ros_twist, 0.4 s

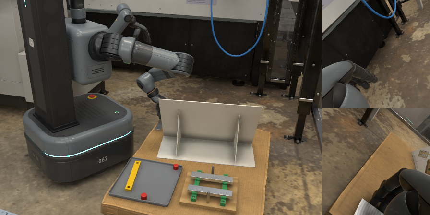R 405 -180 165, 0 -1 -100, 53 -85 1, 29, tips 16 22 124, 25 68 125, 6 68 125, -13 40 66. L 553 221 457, 0 0 -100, -100 0 0, 96, tips 17 13 122, 29 -106 123, 6 -107 125, -18 -107 121. Base. Camera -659 -1403 1000, 58 69 -43, 77 -64 1

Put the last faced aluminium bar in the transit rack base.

right_twist: {linear: {x: 0.000, y: 0.000, z: 0.008}, angular: {x: 0.00, y: 0.00, z: 0.00}}
right_gripper: {position: 0.011}
right_thumb: {thumb_x: 0.009, thumb_y: 0.073, thumb_z: -0.029}
right_index: {index_x: -0.001, index_y: -0.033, index_z: -0.012}
right_middle: {middle_x: 0.000, middle_y: -0.030, middle_z: -0.016}
right_ring: {ring_x: 0.001, ring_y: 0.000, ring_z: -0.005}
left_twist: {linear: {x: 0.000, y: 0.000, z: 0.000}, angular: {x: 0.00, y: 0.00, z: 0.00}}
left_gripper: {position: 0.096}
left_thumb: {thumb_x: 0.000, thumb_y: 0.000, thumb_z: 0.000}
left_index: {index_x: 0.000, index_y: 0.000, index_z: 0.000}
left_middle: {middle_x: 0.000, middle_y: 0.000, middle_z: 0.000}
left_ring: {ring_x: 0.000, ring_y: 0.000, ring_z: 0.000}
cmd_vel: {linear: {x: 0.000, y: 0.000}, angular: {z: 0.000}}
